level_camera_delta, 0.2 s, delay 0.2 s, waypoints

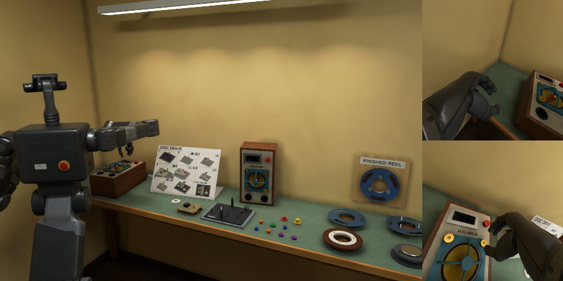R -559 621 1984, 0 100 0, 68 0 73, 31, tips 15 24 124, 24 69 125, 6 70 125, -10 40 66, -21 39 60. L -887 615 1845, 64 71 30, 42 0 -91, 29, tips 15 -25 124, 24 -68 125, 6 -69 126, -10 -40 66, -21 -39 60. Base. Camera 836, -1 26 96, 100 2 0

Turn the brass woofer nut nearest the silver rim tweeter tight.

R458486517500468500501t500500500i500501500m500500500r500500500l500500499 L500500500500500500501t500501500m500500500r500500499l500500500 B500500500
